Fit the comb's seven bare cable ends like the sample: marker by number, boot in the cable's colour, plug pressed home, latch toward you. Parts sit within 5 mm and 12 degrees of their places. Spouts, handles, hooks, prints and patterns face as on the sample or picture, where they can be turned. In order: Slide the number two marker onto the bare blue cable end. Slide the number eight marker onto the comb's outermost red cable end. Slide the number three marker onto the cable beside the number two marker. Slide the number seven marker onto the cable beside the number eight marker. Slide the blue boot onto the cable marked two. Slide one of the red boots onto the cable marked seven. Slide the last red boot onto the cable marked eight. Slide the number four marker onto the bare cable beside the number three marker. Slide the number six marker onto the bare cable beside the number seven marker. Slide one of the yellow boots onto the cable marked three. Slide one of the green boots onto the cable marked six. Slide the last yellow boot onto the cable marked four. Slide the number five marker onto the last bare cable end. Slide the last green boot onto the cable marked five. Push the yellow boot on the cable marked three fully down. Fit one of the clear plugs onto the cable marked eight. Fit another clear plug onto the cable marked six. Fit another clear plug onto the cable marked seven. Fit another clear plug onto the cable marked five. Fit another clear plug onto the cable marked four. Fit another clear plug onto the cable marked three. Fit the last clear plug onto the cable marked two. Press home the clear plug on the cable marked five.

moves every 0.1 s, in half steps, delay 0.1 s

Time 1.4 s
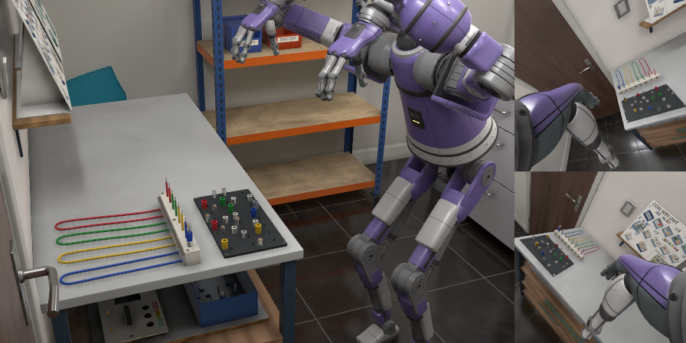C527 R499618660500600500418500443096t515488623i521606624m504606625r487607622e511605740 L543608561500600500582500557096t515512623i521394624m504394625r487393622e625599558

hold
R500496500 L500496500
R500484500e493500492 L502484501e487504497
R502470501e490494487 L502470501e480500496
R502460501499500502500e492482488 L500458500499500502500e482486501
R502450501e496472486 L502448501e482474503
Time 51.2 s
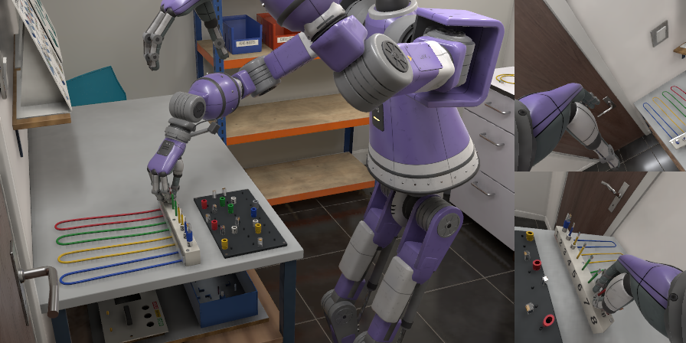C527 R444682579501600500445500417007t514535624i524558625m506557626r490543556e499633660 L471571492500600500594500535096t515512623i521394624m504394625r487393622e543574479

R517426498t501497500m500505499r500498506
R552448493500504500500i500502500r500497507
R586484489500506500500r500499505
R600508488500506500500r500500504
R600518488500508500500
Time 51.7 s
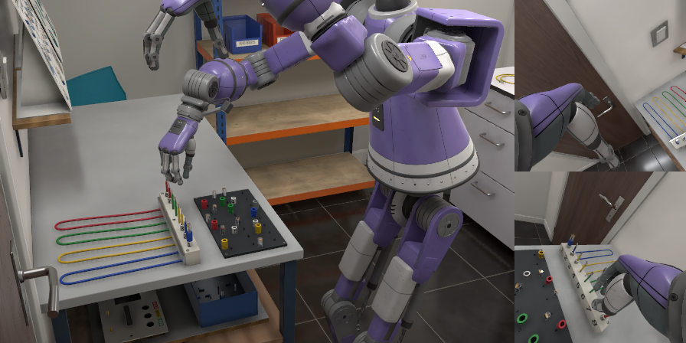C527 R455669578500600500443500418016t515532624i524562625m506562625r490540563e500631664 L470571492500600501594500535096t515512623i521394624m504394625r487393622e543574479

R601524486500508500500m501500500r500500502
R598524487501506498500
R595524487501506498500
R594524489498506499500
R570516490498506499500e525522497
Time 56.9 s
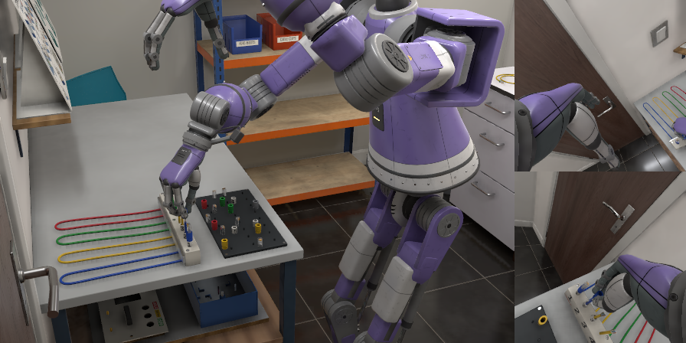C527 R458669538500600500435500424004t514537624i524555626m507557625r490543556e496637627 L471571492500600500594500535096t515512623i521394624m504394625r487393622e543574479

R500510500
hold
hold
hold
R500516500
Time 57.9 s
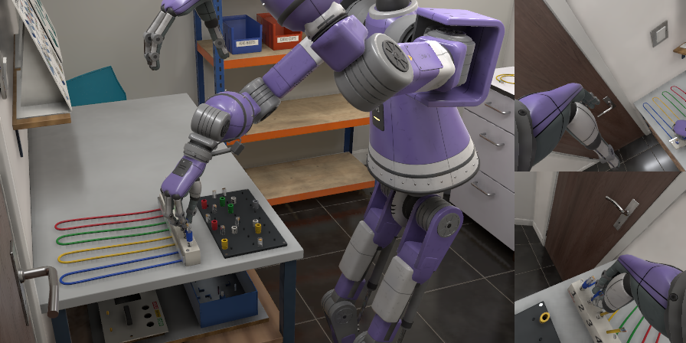C527 R458677538500600500435500424003t514537624i524554625m506556624r490543556e498640627 L471571492500600500594500535096t515512623i521394624m504394625r487393622e543574479

R500514500
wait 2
Rt502513496i498494498m500495498
R500504500t501504499i499498500m500498500
R500502500t500499500i500501500m500501500
R500498500t500499500i500501500m500501500
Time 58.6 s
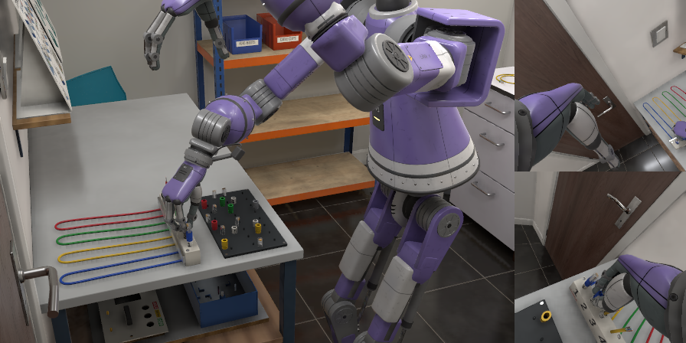C527 R458679538500600500435500424004t514537624i524555626m506556624r490543556e499641627 L471571492500600500594500535096t515512623i521394624m504394625r487393622e543574479

R500482500t500499500i500502500m500502500
R499462504t500498500i500502500m500502500
R501450527t500496499i500504499m500504499
R506452553t500497500i500505500m500503500r500499501
R509472584i499502499m500501500r500499503e499490581
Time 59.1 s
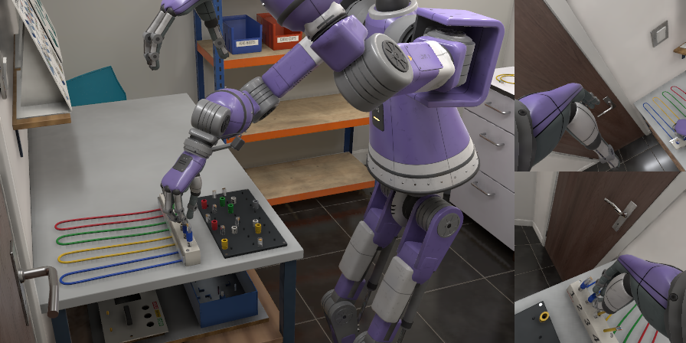C527 R458672540500600500435500424012t514533624i525561626m506560624r490543556e497639629 L471571492500600500594500535096t515512623i521394624m504394625r487393622e543574479

R512496603r500498504
R510510608t501500500m500500501r500499505
R511520607m500501501r500499505
R511528601r500499505
R511536594
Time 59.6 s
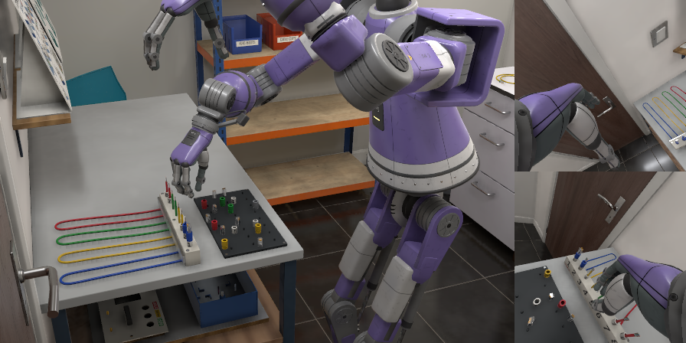C527 R461671567499600500435500424016t514531624i524562625m506562625r490541562e501637655 L471571492500600501594500535096t515512623i521394624m504394625r487393622e543574479

R508532573r500499502
R504522547r500500501
R502512523r500500501
hold
R500500500
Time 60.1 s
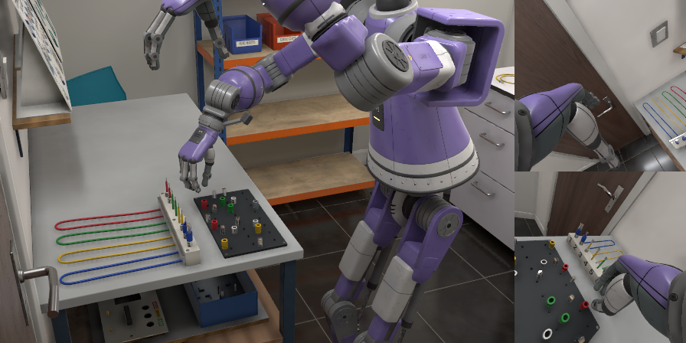C527 R462677584500600500435500424016t515531624i524562625m506562625r490540566e508635671 L471571492500600500594500535096t515512623i521394624m504394625r487393622e543574479

hold
R500504500
R503516500
R506530502
R509544505
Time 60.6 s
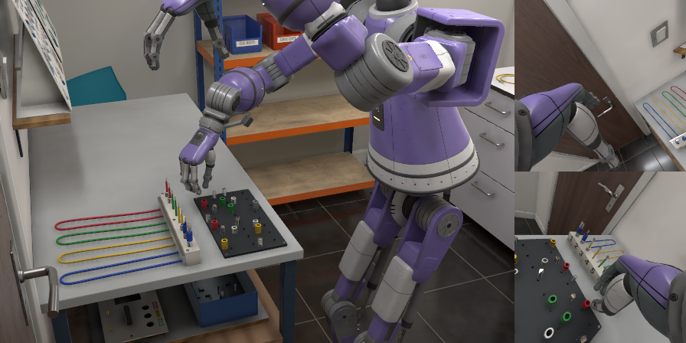C527 R463680584500600500435500424016t515531624i524562625m506562625r490540566e508635671 L471571492500600500594500535096t515512623i521394624m504394625r487393622e543574479

R509550505
R506542502
R503526500
R501512498
hold
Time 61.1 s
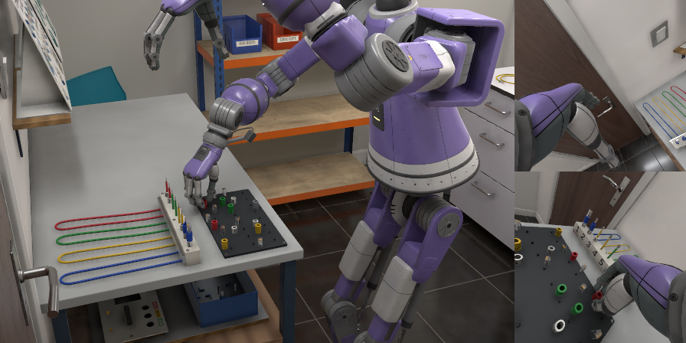C527 R464689585500600500435500424016t515531624i524562625m506562625r490540566e512638671 L471571492500600500594500535096t515512623i521394624m504394625r487393622e543574479

hold
R499500502t500503500i500497500m500497500
Rt500505500i500495500m500495500
Ri500495500m500495500
Rt500505500i500494500m500495500
Rt501500500i500496500m500494500
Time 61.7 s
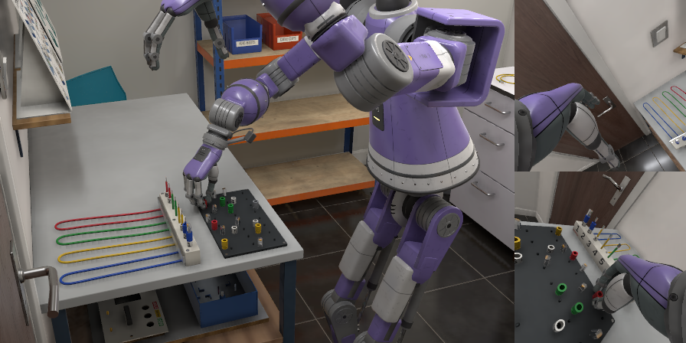C527 R464690585500600500435500424008t515535625i524558626m506557626r490540566e512638671 L471571492500600500594500535096t515512623i521394624m504394625r487393622e543574479

Rt501503499i500498499m500498499
Rt501508497i499498498m500498498r500500498
Rt500511496i499498498r500500497
R500498500t500510497i499496499m500497498
R500486500t500508498i499495499m500496498r500500497
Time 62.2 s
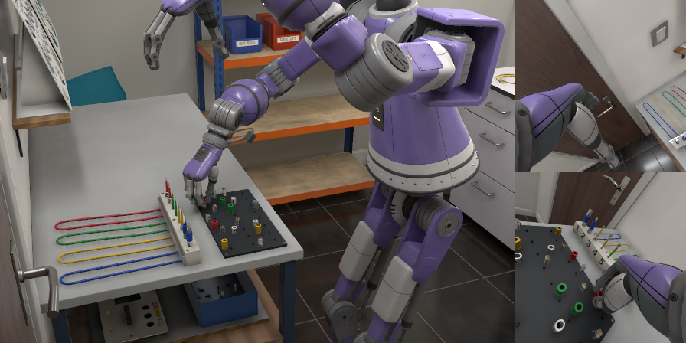C527 R464690585500600500435500424005t515537624i524558625m506557625r490540564e512638671 L471571492500600500594500535096t515512623i521394624m504394625r487393622e543574479

R498468499m500495498r500500497
R494446498
R488428496r500500497
R468424489
R447430486
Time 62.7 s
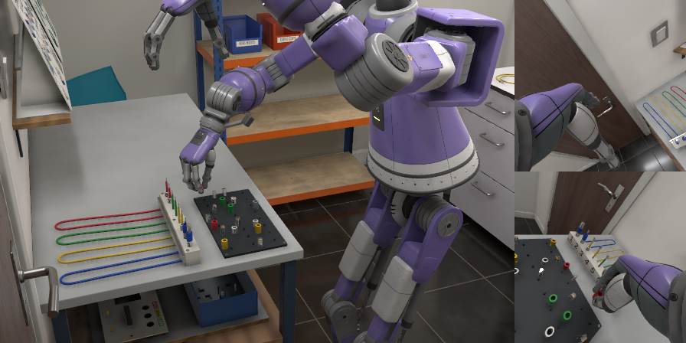C527 R462677584500600500435500424005t515536624i524557626m506556625r490540560e509635671 L471571492500600500594500535096t515512623i521394624m504394625r487393622e543574479

R433452482r500501498
R427472479
R440490482
R460498489r500501498
R481502495
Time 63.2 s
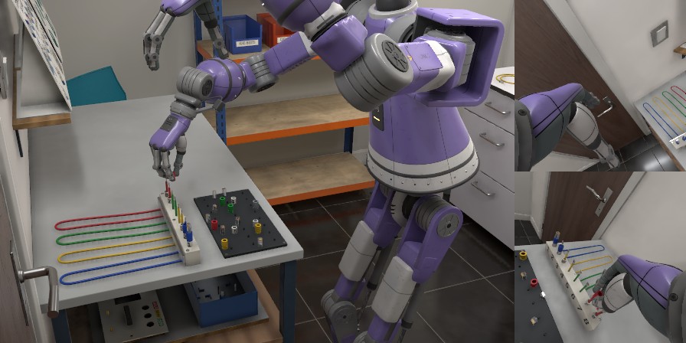C527 R446668579500600500435500424005t515536624i524557626m506556625r490541557e499631662 L470571492500600500594500535096t515512623i521394624m504394625r487393622e543574479

hold
hold
hold
R500504500t500513496i499493498m499494498r500501500
R498508499t501516494i498492497m499492497
R500510497t501516494i498491497m499492496
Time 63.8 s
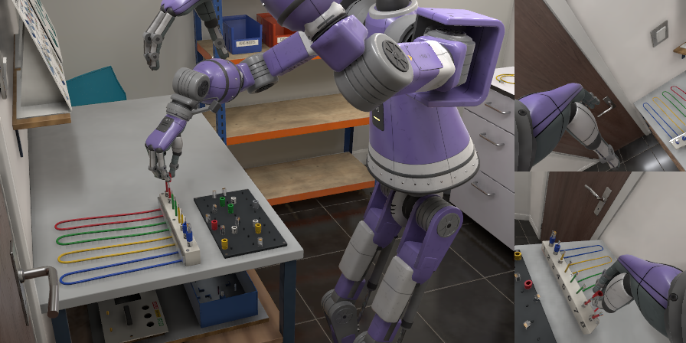C527 R444668579500600500435500424005t515536624i524557626m506556625r490542556e498632660 L471571492500600500594500535096t515512623i521394624m504394625r487393622e543574479

R500510500t501517494m500491496
R502512501
R502512501
R500510500
hold
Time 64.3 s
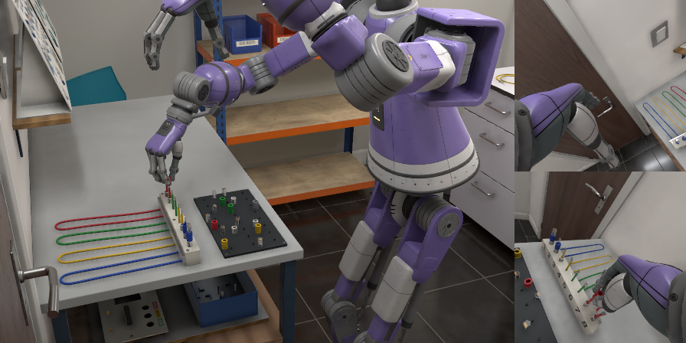C527 R444670578500600500435500424004t515537624i524557626m506555625r490543556e499632660 L471571492500600500594500535096t515512623i521394624m504394625r487393622e543574479

hold
hold
R500516500
R500528500
R500538500
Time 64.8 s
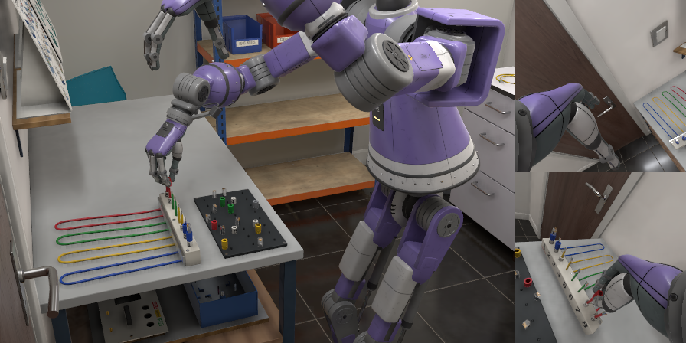C527 R444671578500600500435500424004t515537624i524557626m506555625r490543556e499633660 L471571492500600500594500535096t515512623i521394624m504394625r487393622e543574479

R500542500
R500536500
R500526500
hold
R500510500
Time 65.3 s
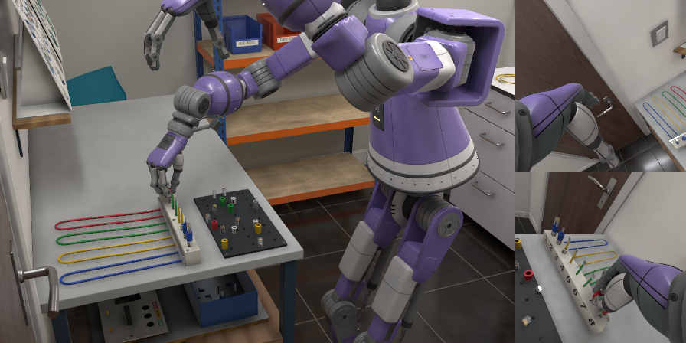C527 R444679579500600500435500424004t515537624i524556626m506555625r490543556e501635659 L471571492500600500594500535096t515512623i521394624m504394625r487393622e543574479

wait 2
R500506500t501513496i499494498m499495498
R500504500t500504499i500498499m500498499
R500502500t500499500i500501500m500501500
R500496500t500499500i500502500
R500482500t500499500i499502500m500502500e492488507
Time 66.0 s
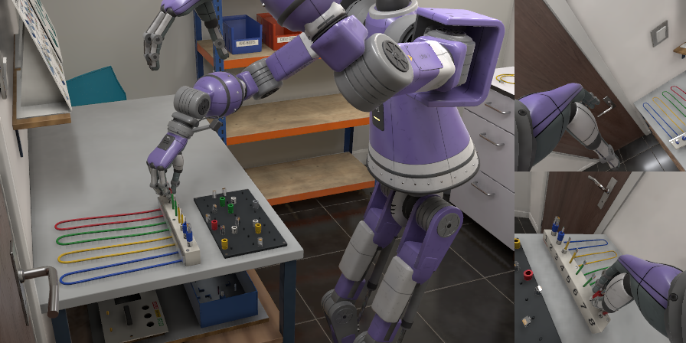C527 R444679578500600500435500424006t515535625i524556625m506555625r490543556e501635659 L471571492500600500594500535096t515512623i521394624m504394625r487393622e543574479

R504464498t500498500i500502500m500502500
R521450484t500496500i500505500m500506500r500499502
R542452467r500499505
R563474451t500498500i500503500m500504500r500497506
R577502439r500498506
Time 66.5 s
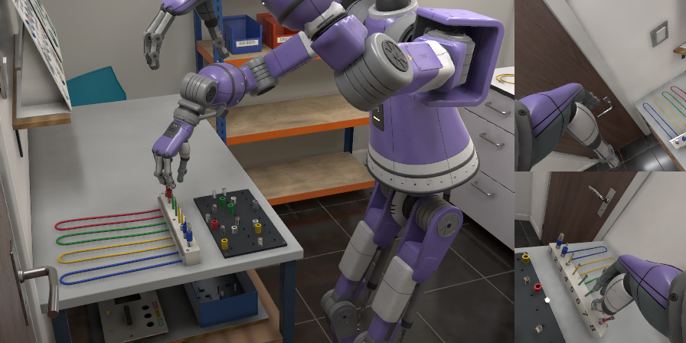C527 R450669574499600500435500424016t515531625i524562626m506562625r490542559e499633659 L471571492500600500594500535096t515512623i521394624m504394625r487393622e543574479

R582526437r500499505
R575538442r500500504
R555534457
R537528473
R518516487
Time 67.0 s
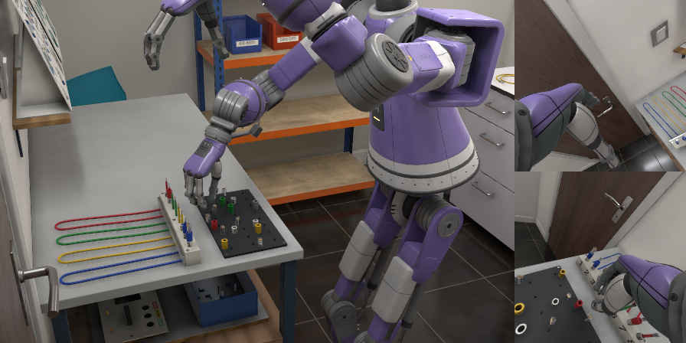C527 R468675561500600500434500424017t515531625i524563626m506562625r490540565e503642651 L471571492500600500594500535096t515512623i521394624m504394625r487393622e543574479

hold
hold
hold
R503516503
R507534503
R510546503
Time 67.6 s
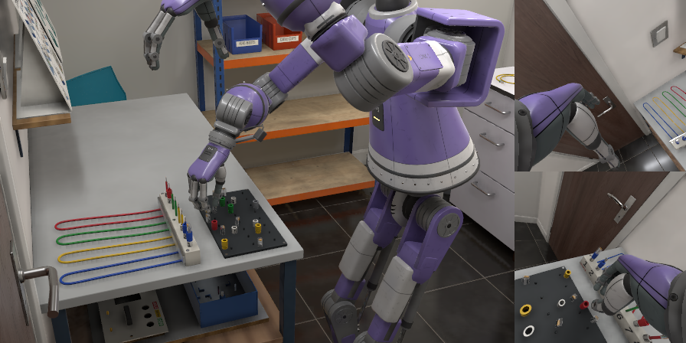C527 R470678559500600500435500424017t515531625i524563626m506562625r490540566e504643650 L471571492500600500594500535096t515512623i521394624m504394625r487393622e543574479

R507550503
R506542502
R503528500
R500512500
hold
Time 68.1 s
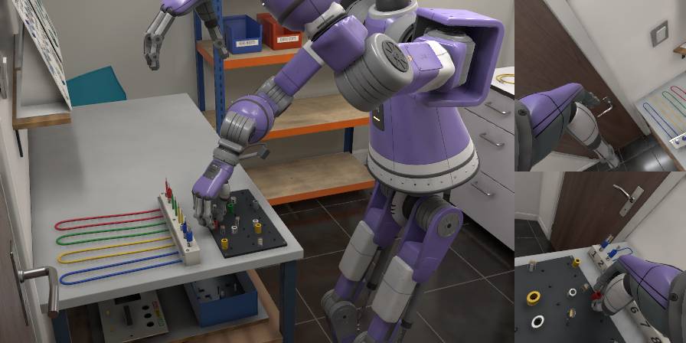C527 R472689560500600500435500424017t515531625i524563626m506562625r490540566e509646651 L471571492500600500594500535096t515512623i521394624m504394625r487393622e543574479

hold
Rt500504500i500496500m500497500
Rt500506500i500494500m500495500
Rt500506500i500494500m500495500
Rt500506500i500494500m500495500
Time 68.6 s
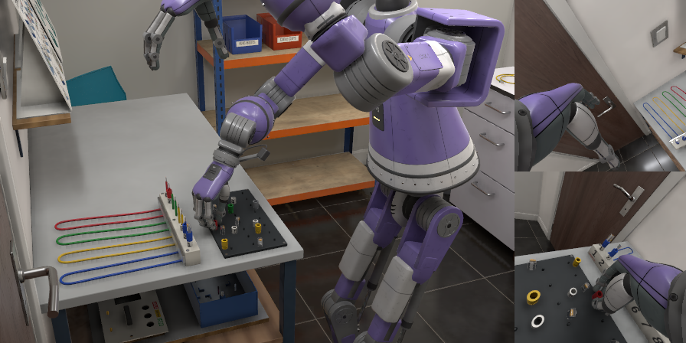C527 R472690560500600500435500424011t515534625i524560626m506560625r490540566e509647651 L471571492500600500594500535096t515512623i521394624m504394625r487393622e543574479

Rt500501500i500498500m500495500
Rt501504499i499498499m500499499
Rt501508497i499496498m500498498r500500499
Rt501512496i499495498m500497498r500500497
R500498500
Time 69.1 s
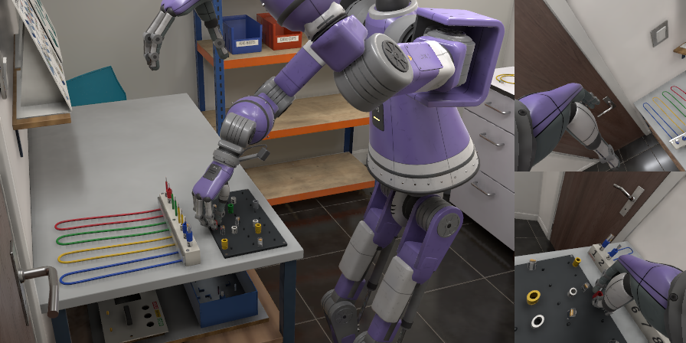C527 R472690560500600500435500424006t515536625i524556626m506557625r490540565e509647651 L471571492500600500594500535096t515512623i521394624m504394625r487393622e543574479

R500482500r500500497
R497462500t501509497m499496498r500500497
R487440510
R474424523r500500497e466464519
R455426540e466454532
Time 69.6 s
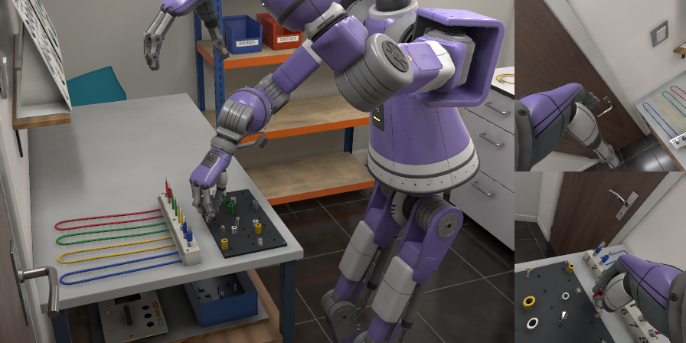C527 R471682561500600500435500424005t515537624i524556626m506557625r490540561e506644651 L471571492500600500594500535096t515512623i521394624m504394625r487393622e543574479

R438440555r500501497e474456538
R428458563
R426474566
R425488568r500501498
R427498565
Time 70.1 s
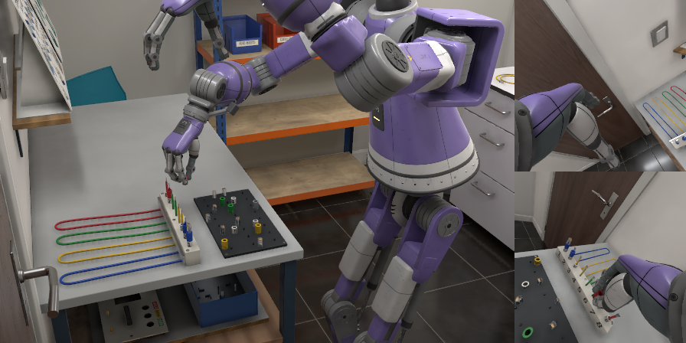C527 R455668575500600500435500424005t515537624i524556626m506557625r490541557e500633661 L471571492500600500594500535096t515512623i521394624m504394625r487393622e543574479

R443502552
R462502534
R481502518500500500500
hold
R500500500
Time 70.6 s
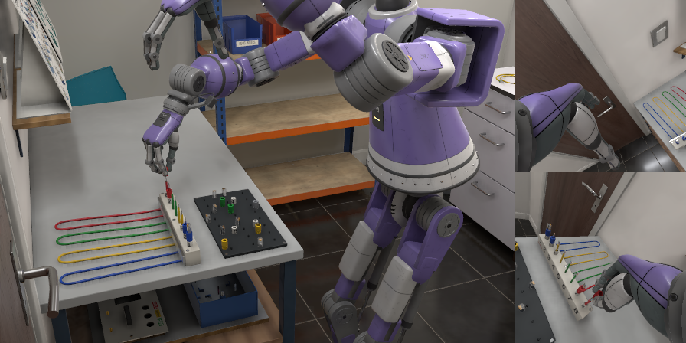C527 R441668587500600500435500424005t515537624i524556626m506557625r490542556e499629666 L471571492500600500594500535096t515512623i521394624m504394625r487393622e543574479

hold
Rt502510497i498494498m500495498r500501500
R501504498t502516495i498491497m500493497
R501506498t502517494i498490496m500492496
R501510498
R500510500i497490496
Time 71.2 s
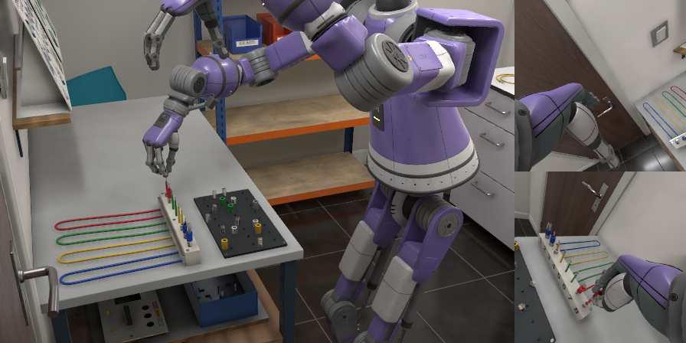C527 R441668586500600500435500424004t515538624i525556626m506556625r490543556e499629666 L471571492500600500594500535096t515512623i521394624m504394625r487393622e543574479

R500512500
R500512500
R500510500
hold
hold
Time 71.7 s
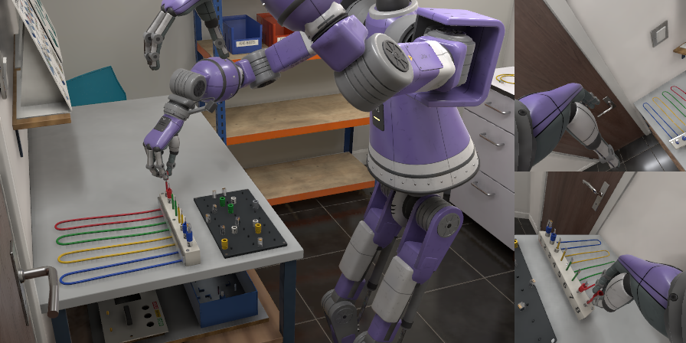C527 R441671586500600500435500424003t514537624i524556625m506556625r490543556e500630665 L471571492500600500594500535096t515512623i521394624m504394625r487393622e543574479

hold
R500516500
R500528500
R500538500
R500542500
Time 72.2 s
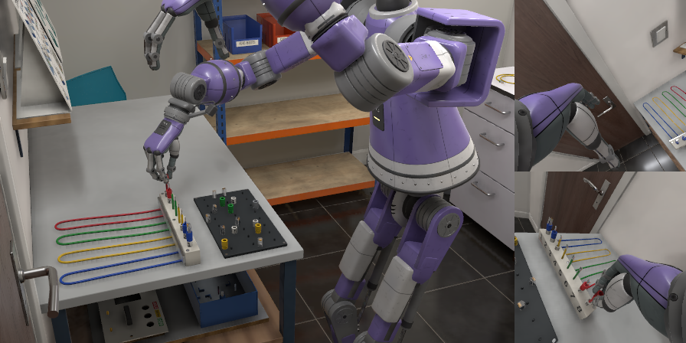C527 R441673586500600500435500424004t514537624i524555625m506556624r490543556e500631665 L471571492500600500594500535096t515512623i521394624m504394625r487393622e543574479

R500536500
R500526500
R500516500
hold
Ri498491497m500494498
hold
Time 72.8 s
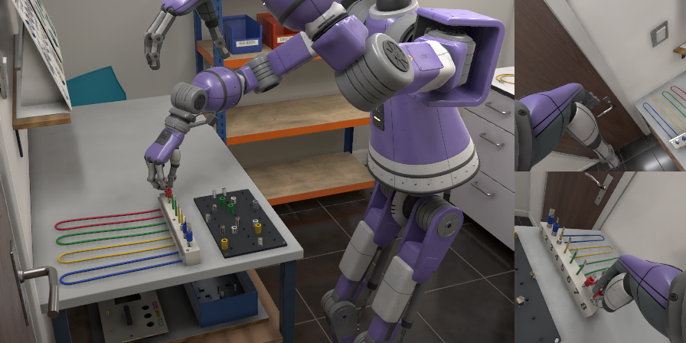C527 R441679586500600500435500424003t514537624i524555625m506556624r490543556e502633664 L471571492500600500594500535096t515512623i521394624m504394625r487393622e543574479

Rt502514496i499494498m500496499
R500506500t501505499i499498499m500498499
R500504500t500499500i500501500m500500499
R500502500t500499500i500502500m500501500
R502498501t500499500i500502500m500502500
R502482501t500498499i500502499m500503500
R504466501500498500500t500496500i500504500m500505500
R519452502500490500500
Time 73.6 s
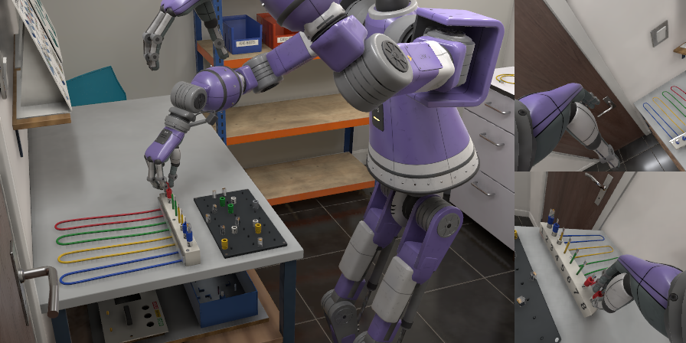C527 R441679586500600500435500424008t514535625i524558626m506558625r490543556e501632665 L471571492500600500594500535096t515512623i521394624m504394625r487393622e543574479

R540450501500482500500i500503500m500502500r500499503
R567474503500466500500t501499500r500499505
R589504505500454500500r500499505
R597522507500448497500m500500501r500499505
R596528505500446497500r500499505
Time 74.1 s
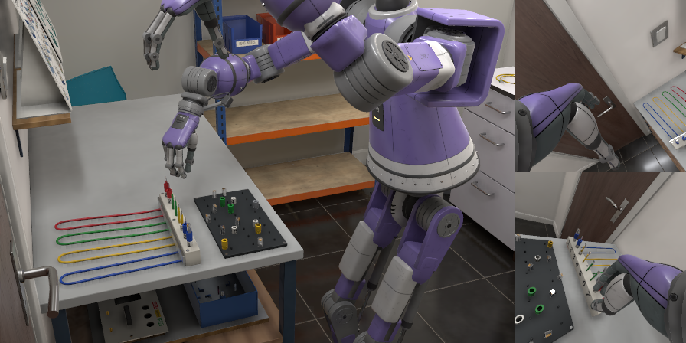C527 R455670587499600500455500411016t515531625i524562625m506562624r490542560e503628673 L471571492500600501594500535096t515512623i521394624m504394625r487393622e543574479

R594534504500446500500r500499504
R589534505500450500500r500499503
R569524504500462497500
R544516502500476497500
R522508502498488499500
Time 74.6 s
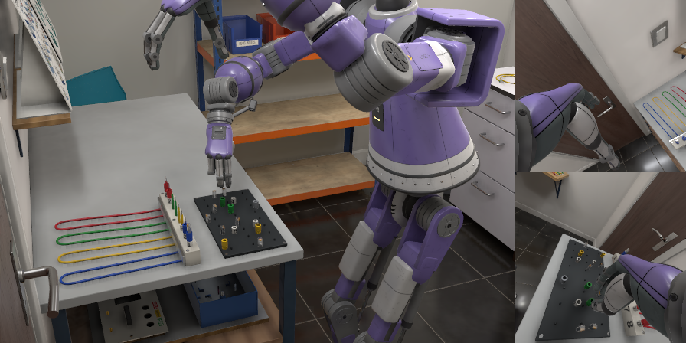C527 R479677589500600500498500400016t515531625i524562625m506562625r490540566e509627679 L471571492500600500594500535096t515512623i521394624m504394625r487393622e543574479

R506504499500496500500
hold
R500500500
R500502500
R502516504
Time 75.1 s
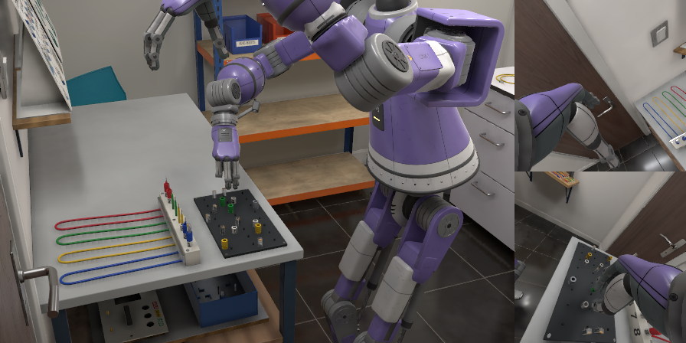C527 R481678589500600500504500400016t515531625i524562625m506562625r490540566e509627680 L471571492500600500594500535096t515512623i521394624m504394625r487393622e543574479

R504532508
R504546511
R502548507500498500500
R502542504
R502526501
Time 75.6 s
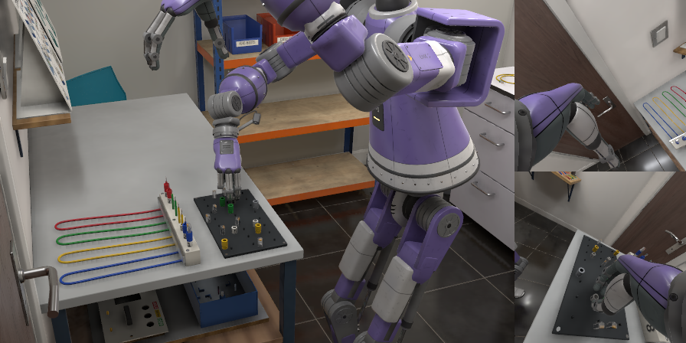C527 R482688591500600500505500400016t515531625i524562625m506562625r490540566e511630680 L471571492500600500594500535096t515512623i521394624m504394625r487393622e543574479

R502514501
hold
Rt500501500
Rt500506500i500496501m500495500
hold
Rt500506500i500495500m500495500
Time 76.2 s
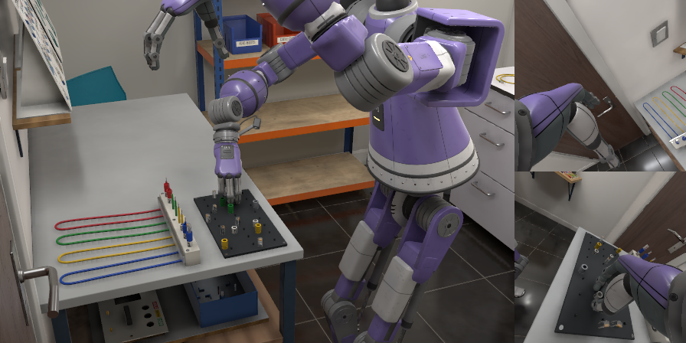C527 R482691591500600500505500400015t515532625i524561625m506561626r490540566e512631679 L471571492500600500594500535096t515512623i521394624m504394625r487393622e543574479

Rt500506500i500493500m500494500
Rt500506500i500493500
Rt500503499i499498499m500499499
Rt500508497i498497498m500498498r500500499
Rt501512495i498496497m500496497r500500497
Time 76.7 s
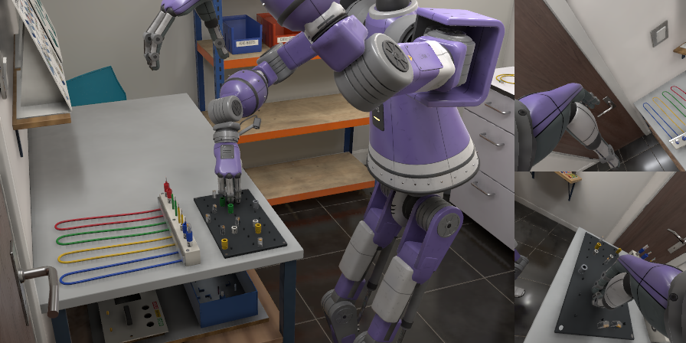C527 R482691591500600500505500400004t515536626i525555627m506555626r490540566e512631679 L471571492500600500594500535096t515512623i521394624m504394625r487393622e543574479

R500490500t501511496
R500470500r500500497
R490448490500498500500i499494498r500500497
R474430471500494500500
R456430449500492500500r500500497
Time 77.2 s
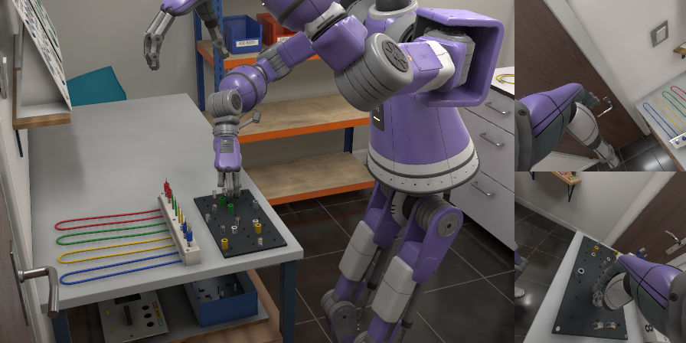C527 R482687591500600500505500400003t515538624i524556626m507555625r490540562e511629680 L471571492500600500594500535096t515512623i521394624m504394625r487393622e543574479

R440446431500492500500
R433462420500490500500r500501497e438504408
R432468419500490500500
R429472417500490500500
R431484416500492500500t502509497r500501498
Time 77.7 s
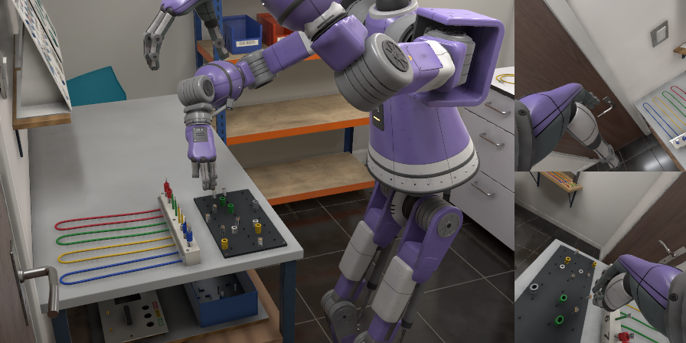C527 R466671572500600500514500401003t515538624i524556626m507555625r490541558e496629659 L471571492500600500594500535096t515512623i521394624m504394625r487393622e543574479

R439492425500492500500
R455498448
R474500471500498503500r499501499
R489502488
R497502497499500502500
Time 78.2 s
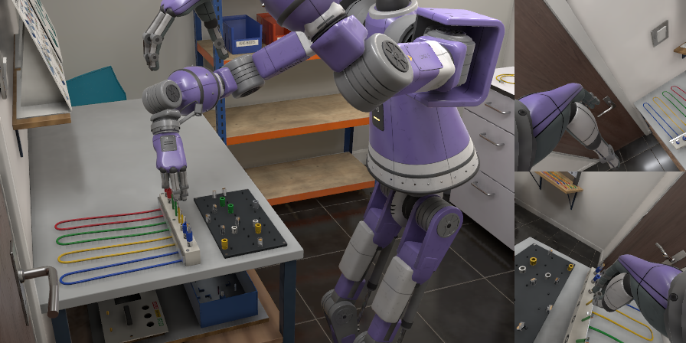C527 R453669555501600500520500402003t515538624i524556626m507555625r490542556e488626637 L471571492500600500594500535096t515512623i521394624m504394625r487393622e543574479

hold
R500500500
R499502502t501512497i498493498m499494498
R499506502t502513496
R497508500
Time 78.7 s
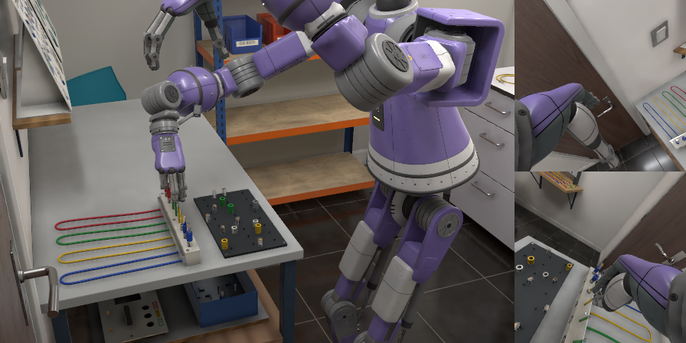C527 R452669555500600500520500402003t515538625i524556626m506555625r489543555e488626636 L471571492500600500594500535096t515512623i521394624m504394625r487393622e543574479

R498510499i498493497
R500510500
R503512500
R500512500
R500508500
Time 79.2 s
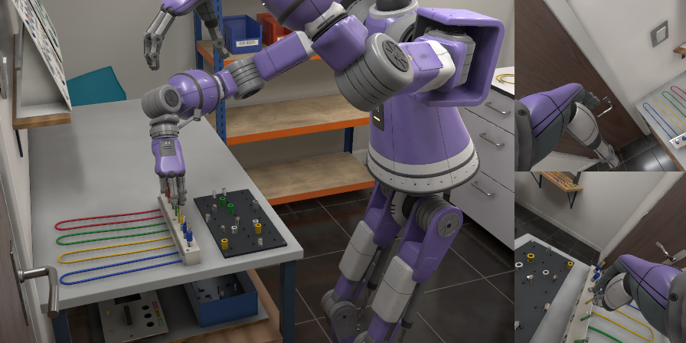C527 R452672555500600500520500402002t515538625i524556625m506555625r489543555e489627636 L471571492500600500594500535096t515512623i521394624m504394625r487393622e543574479

hold
hold
R500508500
R500514500t501509497i499495498m500496498
Rt500503499i500498499m500499499
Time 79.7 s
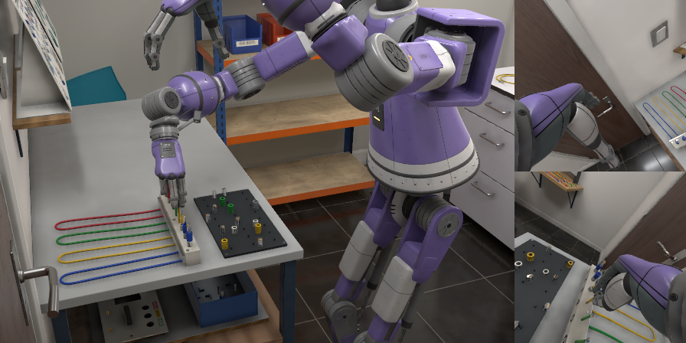C527 R452673555500600500520500402002t515538625i524556625m506555625r489543555e489628636 L471571492500600500594500535096t515512623i521394624m504394625r487393622e543574479

Rt500499500i500501500m500501500
Rt500499500i500502500m500502500
Rt500498500i500502500m500502500
Rt500498500i500502500m500503500
Rt500495500i500505500m500506500r500499502
